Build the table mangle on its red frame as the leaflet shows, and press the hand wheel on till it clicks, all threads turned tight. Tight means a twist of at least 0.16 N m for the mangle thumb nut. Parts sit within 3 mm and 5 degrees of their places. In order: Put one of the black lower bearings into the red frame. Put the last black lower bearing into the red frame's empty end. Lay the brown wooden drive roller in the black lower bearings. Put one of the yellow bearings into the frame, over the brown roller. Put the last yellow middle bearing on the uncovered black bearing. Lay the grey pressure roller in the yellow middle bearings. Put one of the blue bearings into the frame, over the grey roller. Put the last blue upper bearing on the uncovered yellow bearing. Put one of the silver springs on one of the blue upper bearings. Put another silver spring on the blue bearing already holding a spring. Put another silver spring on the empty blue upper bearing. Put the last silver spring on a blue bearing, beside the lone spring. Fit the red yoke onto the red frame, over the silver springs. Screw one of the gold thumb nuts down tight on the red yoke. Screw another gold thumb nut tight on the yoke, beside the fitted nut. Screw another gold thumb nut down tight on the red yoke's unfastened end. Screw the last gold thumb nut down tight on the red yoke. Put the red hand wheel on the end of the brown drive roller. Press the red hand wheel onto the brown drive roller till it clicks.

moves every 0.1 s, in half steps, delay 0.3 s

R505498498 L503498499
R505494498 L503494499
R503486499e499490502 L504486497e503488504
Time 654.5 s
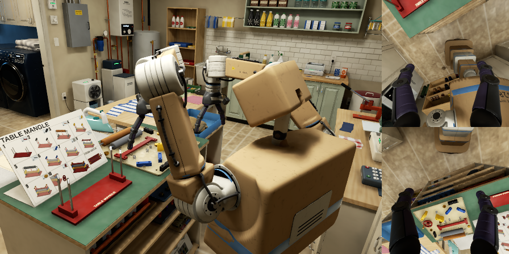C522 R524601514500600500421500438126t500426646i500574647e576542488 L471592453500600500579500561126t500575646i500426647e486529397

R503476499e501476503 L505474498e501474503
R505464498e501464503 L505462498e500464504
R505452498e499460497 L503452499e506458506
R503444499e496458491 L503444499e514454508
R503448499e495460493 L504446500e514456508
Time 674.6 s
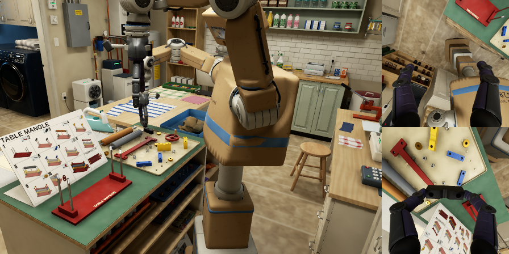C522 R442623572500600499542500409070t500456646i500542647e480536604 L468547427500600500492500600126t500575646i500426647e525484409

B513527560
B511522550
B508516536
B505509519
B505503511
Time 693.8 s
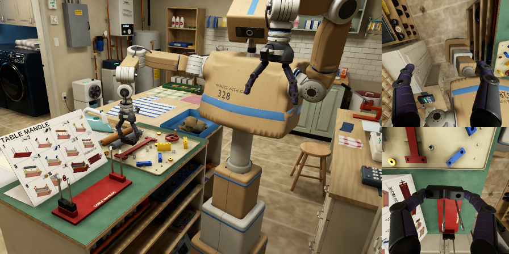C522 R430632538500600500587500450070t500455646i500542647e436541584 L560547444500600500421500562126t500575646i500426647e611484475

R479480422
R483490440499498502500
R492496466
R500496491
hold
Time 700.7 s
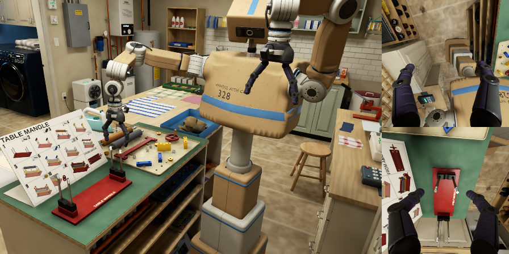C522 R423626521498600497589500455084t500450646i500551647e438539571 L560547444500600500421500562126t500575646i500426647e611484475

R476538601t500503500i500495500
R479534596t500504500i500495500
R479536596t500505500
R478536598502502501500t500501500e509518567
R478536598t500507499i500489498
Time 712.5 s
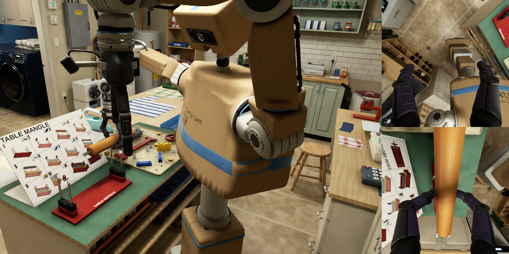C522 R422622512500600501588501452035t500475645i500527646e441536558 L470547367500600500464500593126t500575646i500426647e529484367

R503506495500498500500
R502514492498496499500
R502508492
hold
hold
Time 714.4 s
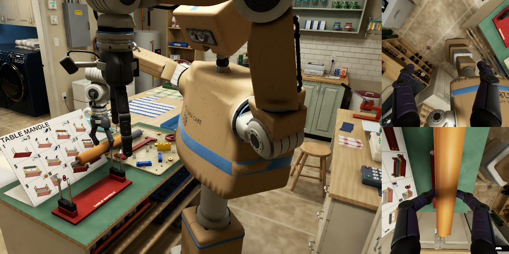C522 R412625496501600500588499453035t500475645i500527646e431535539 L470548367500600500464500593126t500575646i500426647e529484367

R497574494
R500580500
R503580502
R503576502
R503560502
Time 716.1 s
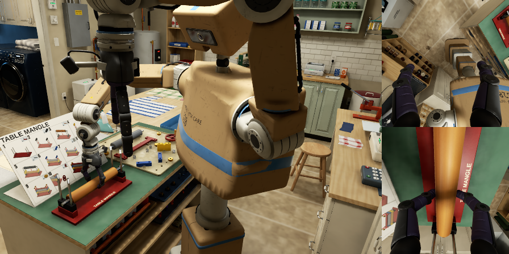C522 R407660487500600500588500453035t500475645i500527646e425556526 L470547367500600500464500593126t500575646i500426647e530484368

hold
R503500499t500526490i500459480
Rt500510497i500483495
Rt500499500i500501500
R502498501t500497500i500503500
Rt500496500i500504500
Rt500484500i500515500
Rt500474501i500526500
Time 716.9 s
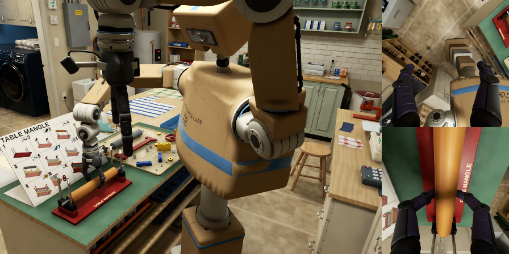C522 R407660487500600500588500453039t500473645i500529646e425556526 L470547367500600500464500593126t500575646i500426647e529484368

Rt500479501i500520500
Rt500489500
Ri500502500
hold
hold
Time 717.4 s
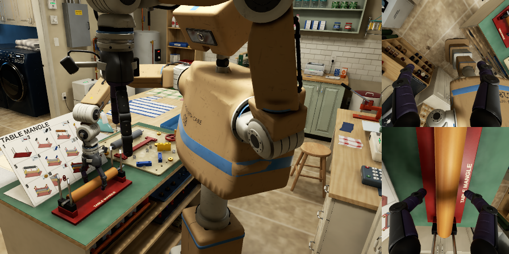C522 R407661487500600500588500453088t500448646i500552647e425556526 L470547367500600500464500593126t500575646i500426647e530484368

hold
R503496499
R503490499
R503466499
R503438499e502458505
R503412499
R504396500
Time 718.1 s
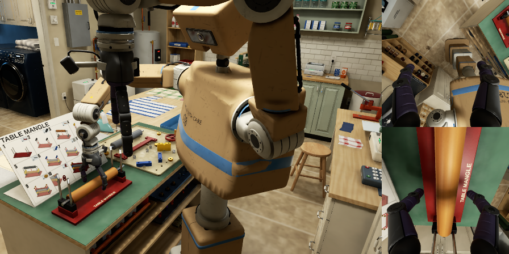C522 R407659487500600500588500453090t500447646i500553647e425556526 L470547367500600500464500593126t500575646i500426647e530484368

R504392500
R504394500
R505410519503498499500
R505432541503494499500
R504460571501490498500e525478555
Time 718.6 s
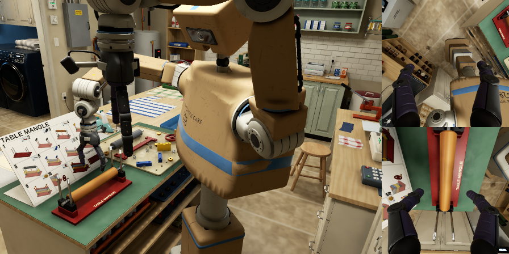C522 R407635487499600499588500453090t500447646i500553647e427542531 L470547367500600500464500593126t500575646i500426647e530484367

R505484594501486498500e531492572
R506496609501484498500
R506498609501486498500
R509502603500486500500
R512508598502486501500
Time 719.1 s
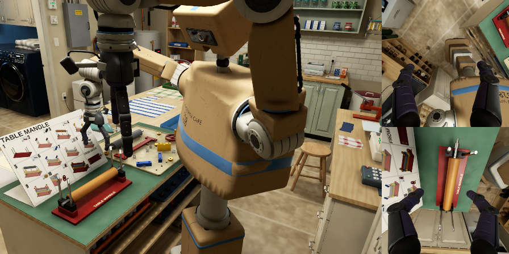C522 R408623504500600500592500461090t500447646i500553647e434534545 L470547367500600500464500593126t500575646i500426647e529484368

R516520591502486501500
R521534585502486501500
R527550575502488501500
R534564571503488499500
R538566567502488501500
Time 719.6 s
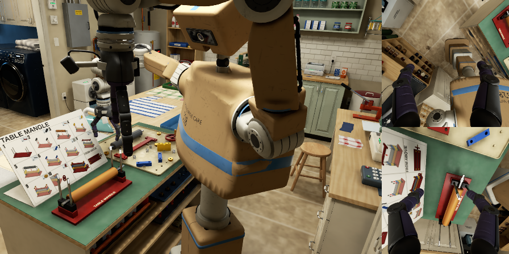C522 R410627532500600499596500474090t500447646i500553647e446540565 L470547367500600500464500593126t500575646i500426647e529484367

R542564564502488501500
R547552563502488501500
R556540568502488501500
R566524571501486503500e580526537 Le494500503
R572512572499486502500e588512535
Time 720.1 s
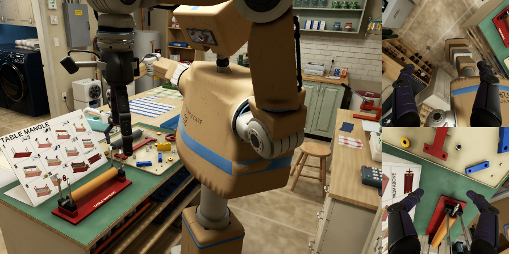C522 R420644551500600500599500485090t500447646i500553647e458551576 L470547367500600500464500593126t500575646i500426647e529484367

R576502574502486501500e589498529
R576498569502484501500e584490521
R579498571500484500500e588490514
R578498573500484500500e582494509
R580498574502484501500e582492504
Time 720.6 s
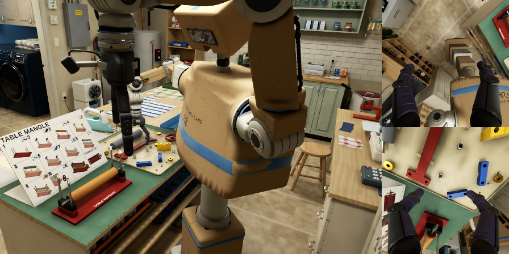C522 R440649572499600500600501500090t500447646i500553647e486556587 L470547367500600500464500593126t500575646i500426647e529484367

R579496571503484499500e572490499
R578498570501484498500e562490495
R577502568500486500500e557486493
R554512546500490500500e532498495
R529524525
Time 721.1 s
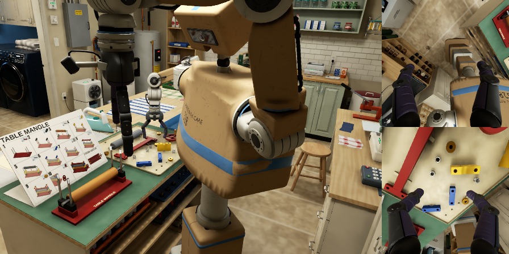C522 R459649590500600500599500513090t500447646i500553647e504554587 L470547367500600500464500593126t500575646i500426647e529484367

R511522509502498501500
R504510500
hold
R503498499500500500500
hold
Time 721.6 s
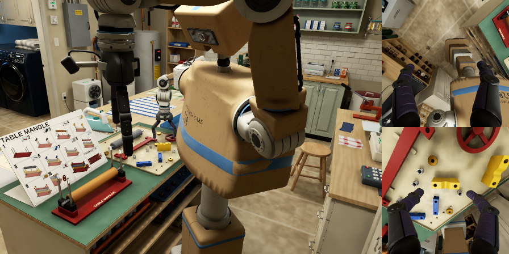C522 R468654599500600500598500520090t500447646i500553647e512554586 L470547367500600500464500593126t500575646i500426647e529484367

hold
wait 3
R501498498
hold
R501496498
hold
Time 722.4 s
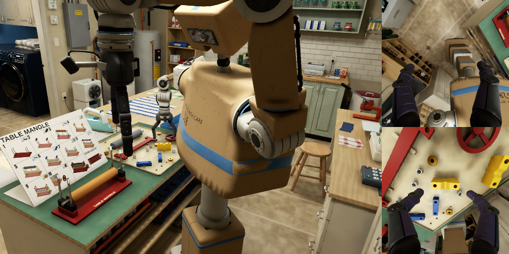C522 R468654599500600500598500520090t500447646i500553647e512554586 L470547367500600500464500593126t500575646i500426647e529484367

hold
R501524498
R502548497
R503552499
R503544499500498500500
R503524499e491520500
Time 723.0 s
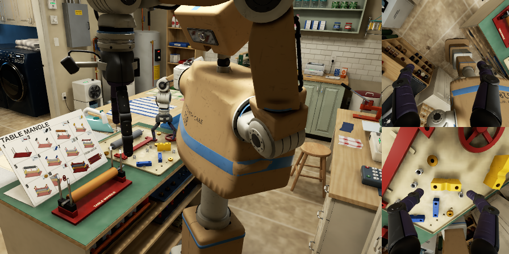C522 R468658599500600500598500520090t500447646i500553647e510555587 L470547367500600500464500593126t500575646i500426647e529484367

R503506499
hold
hold
R502496497500502500500t500508500i500495500
Rt500514500i500489500
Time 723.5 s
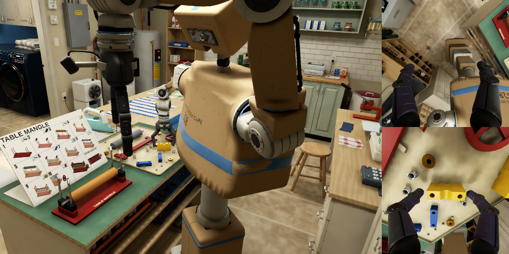C522 R468667599500600500598500521090t500447646i500553647e507560587 L470547367500600500464500593126t500575646i500426647e529484367

Rt500512500i500489500
Ri500489500
Rt500496500i500495500
Rt500503500i500485499
Rt500511499i500477497
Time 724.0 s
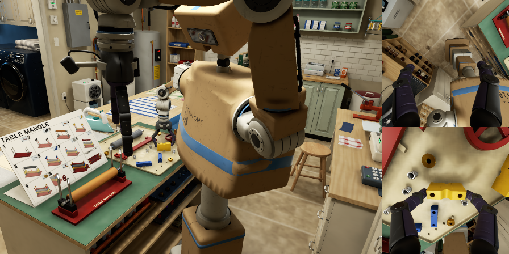C522 R468667599500600500598500520073t500457646i500546647e507560587 L470547367500600500464500593126t500575646i500426647e529484368

R501492498t500515499i500478497
R503462499t500521497i500475495
R502432497
R494416490502502501500
R484418480500504500500t500519497i500474495e510472499
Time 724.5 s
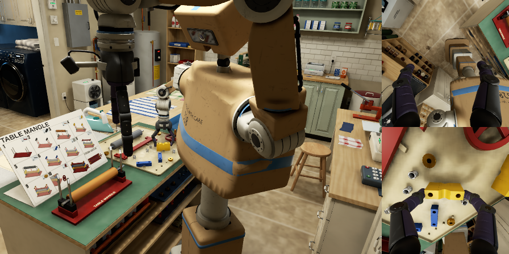C522 R468665599500600500598500520071t500454646i500542647e507560587 L470547367500600500464500593126t500575646i500426647e529484368

R463442459500506500500
R442472440500510500500
R427488430498512499500
R423494425498512499500e416498504
R423496421500512500500e408500501
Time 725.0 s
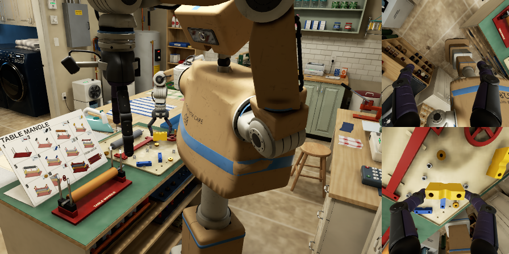C522 R462648593499600501599501516070t500456646i500542647e510552587 L470547367500600500464500593126t500575646i500426647e529484367

R426496420500512500500e408508493
R426496420500512500500
R426494423499512502500
R428490424499512502500
R433484426500512500500
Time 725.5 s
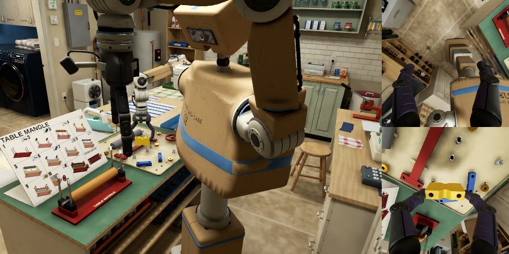C522 R440647572500600501600500505070t500456646i500542647e488553587 L470548367500600500464500593126t500575646i500426647e529484367

R440468428500510500500
R448454432499510502500
R460442439499508502500
R473436446498506499500e455478470 Le496502503
R476432448498506499500e456456469 Le497502505
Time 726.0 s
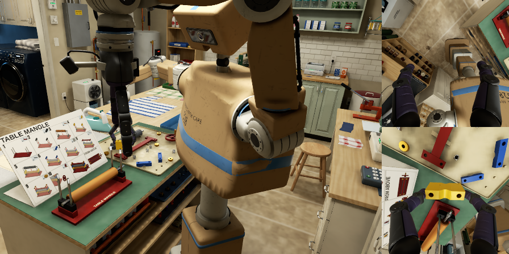C522 R421643552500600501600500494070t500456646i500542647e464554580 L470548367500600500464500593126t500575646i500426647e529484367

R472420443500508500500e454434459
R470418438502510501500e454430451
R471428429500510500500e455436445
R474446419500510500500t500517498i500473495e453440435
R475462409500512500500e452448425
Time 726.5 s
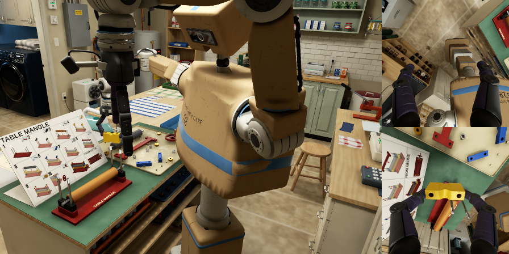C522 R412625537500600500599500487070t500456646i500542647e452546572 L470547367500600500464500593126t500575646i500426647e530484368

R476478402500514500500e450464417
R476490395498516499500e450480413
R475494392497516501500e455486409
R478496392497516501500
R478496392499516502500
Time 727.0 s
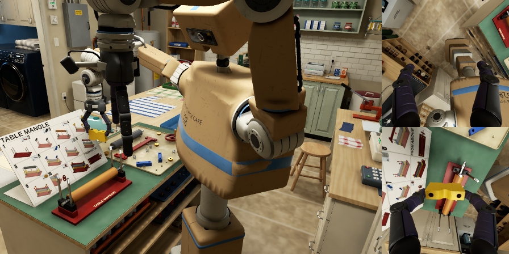C522 R404615514500600501597500475070t500456646i500542647e440531554 L470547367500600500464500593126t500575646i500426647e529484368

R479498393499516502500
R479498394499514502500
R478500392499514502500
R479504394499512502500
R479510394499508502500
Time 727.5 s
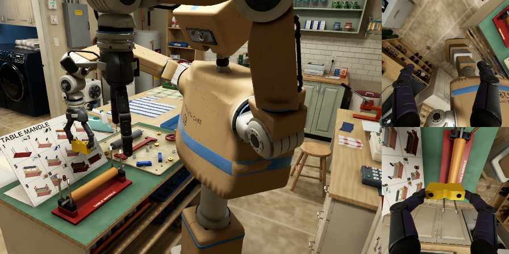C522 R397615485500600501592500460070t500456646i500542647e429529528 L470547367500600500464500593126t500575646i500426647e530484367

R479514406499504502500
R484514422499502502500
R490510449
R496504477
R501498498 L503498504
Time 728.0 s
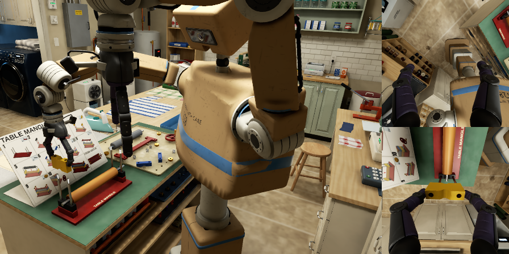C522 R390618458501600501588499453070t500456646i500542647e429534496 L470548366500600500464500593126t500575646i500426647e530484367

hold
R504496505499500502500
hold
hold
hold
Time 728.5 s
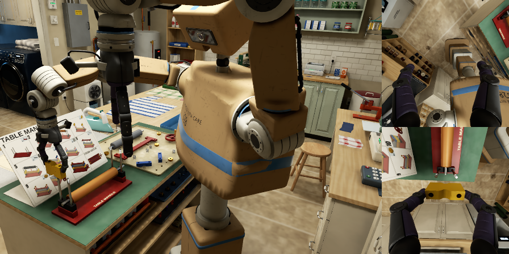C522 R389619452500600500588500453070t500456646i500542647e432538486 L470547366500600500464500593126t500575646i500426647e530484367

R504498505
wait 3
R514504517
R521510528
R520510525
R514510517
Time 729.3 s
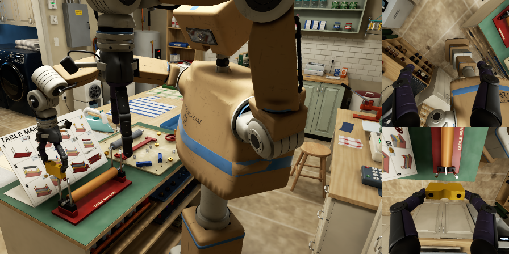C522 R389619452500600500588500453070t500456646i500542647e432538486 L470548366500600500464500593126t500575646i500426647e530484367

R508516507
R505522503
R503538502
R503556502
R503566502
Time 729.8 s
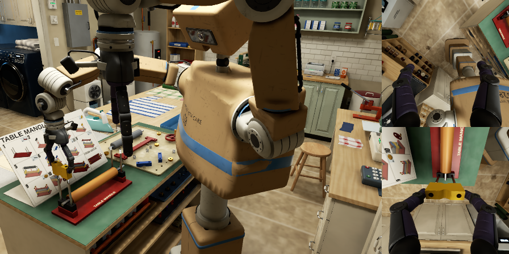C522 R392624457500600500588500453070t500456646i500542647e428538495 L470547367500600500464500593126t500575646i500426647e530484367

R505568503500500500500
R505568503
R503566502
R503550502
R503534504
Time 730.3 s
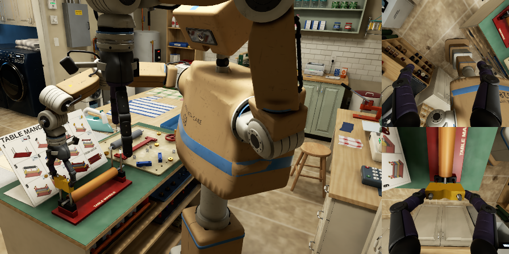C522 R392639457500600500588500453070t500456646i500542647e428548493 L470548366500600500464500593126t500575646i500426647e530484367

R503516502
R505504503
hold
hold
Rt500509500i500486499
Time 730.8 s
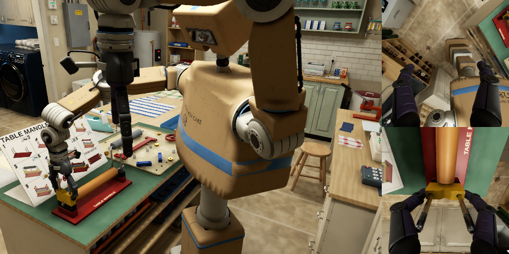C522 R392651457500600500588500453070t500456646i500542647e429557490 L470547366500600500464500593126t500575646i500426647e530484367

Rt500499500i500499500
Rt500498500i500502500
Rt500496500i500504500
Rt500492500i500510500
Rt500491500i500510500
Rt500493500i500509500
Rt500496499i500506499
Ri500503499
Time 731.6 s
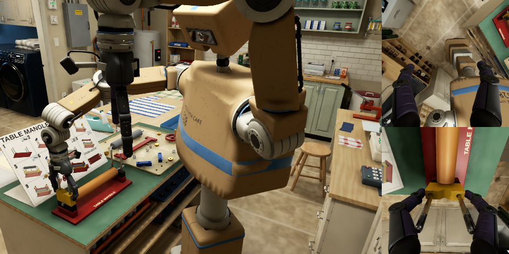C522 R392651457500600500588500453081t500450646i500548647e429557491 L470548366500600500464500593126t500575646i500426647e530484367

hold
R503496502t500504500i500499500
R503494502t500511501i500490501
R503476502i500489501
R503446502
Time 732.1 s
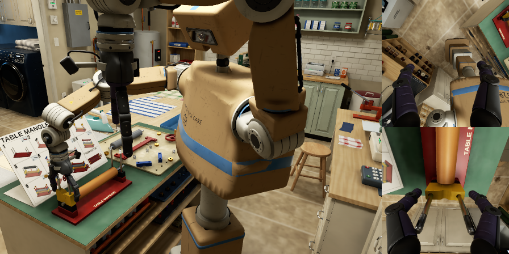C522 R392651457500600500588500453097t500444645i500557646e429557491 L470548366500600500464500593126t500575646i500426647e530484367

R505416503t500495500i500503500e493442512
R505398503e499432511
R505398503e506436501
R505412503
R505442503
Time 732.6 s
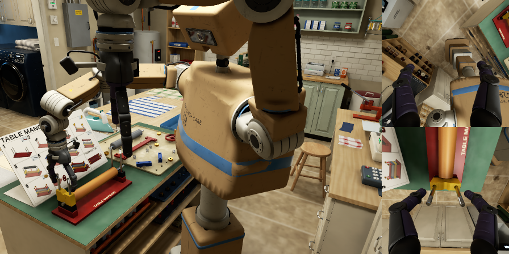C522 R392638457499600500588501453083t500450646i500549647e427549493 L470548366500600500464500593126t500575646i500426647e530484368

R503472502
hold
hold
hold
hold
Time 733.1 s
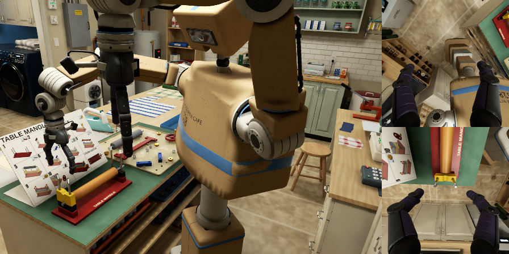C522 R392623457500600500588500453089t500447646i500553647e429537495 L470548366500600500464500593126t500575646i500426647e530484368

R507498504
hold
R504498505
hold
hold
hold
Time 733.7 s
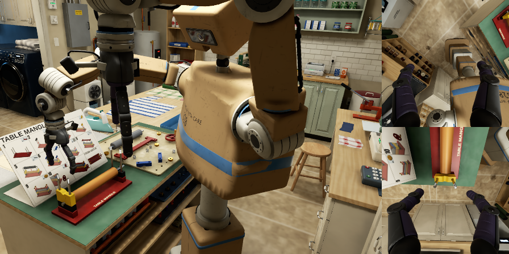C522 R392623457500600500588500453089t500447646i500553647e429537495 L470548366500600500464500593126t500575646i500426647e530484367

B496496497
B489489492
B481480486
B474473480
B467467476
B464464474
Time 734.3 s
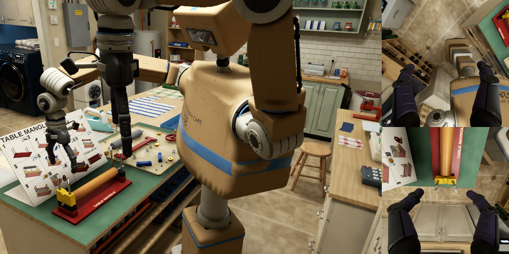C522 R393623461500600501588500452089t500447646i500553647e430537500 L470548368500600501465499594126t500575646i500426647e530484370

B463463473
B463463472
B466466475
B471471479
B478478484
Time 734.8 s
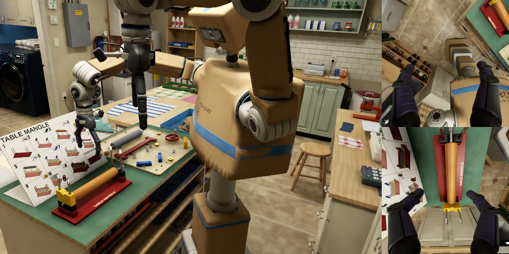C522 R405623496500600500583500445089t500447646i500553647e445537530 L474547398500600500473500596126t500575646i500426647e533484393

B486486489
B493493495
B495493496
B491486492
B485477487
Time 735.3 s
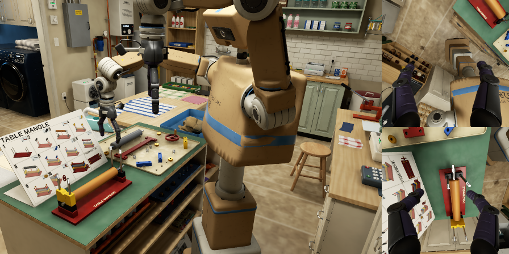C522 R417623523500600500579500439089t500447646i500553647e459537552 L478547420500600500480500598126t500575646i500426647e536484410

B480470482
B475463478
B472459475
B471456474
B472457475
